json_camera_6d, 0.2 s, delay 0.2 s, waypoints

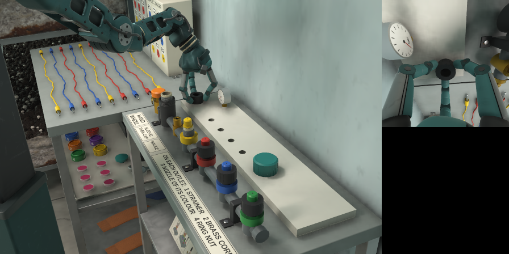R 18 -97 1344, 5 87 49, -97 -8 24, 38, tips 0 -27 152, 24 14 152, -23 13 152. Base. Camera 1468, -5 -87 -48
{"arm": {"position": [0.018, -0.097, 1.344], "rotation": [-0.244, 0.484, -0.840, -0.968, -0.076, 0.237], "gripper": 0.038, "thumb": [0.000, -0.027, 0.152], "index": [0.024, 0.014, 0.152], "middle": [-0.023, 0.013, 0.152]}, "base": [0.000, 0.000, 0.000]}

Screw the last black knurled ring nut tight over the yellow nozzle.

{"arm": {"position": [0.018, -0.101, 1.342], "rotation": [-0.245, 0.483, -0.841, -0.968, -0.073, 0.240], "gripper": 0.019, "thumb": [0.000, -0.010, 0.145], "index": [0.003, 0.002, 0.142], "middle": [-0.005, 0.002, 0.143]}, "base": [0.000, 0.000, 0.000]}
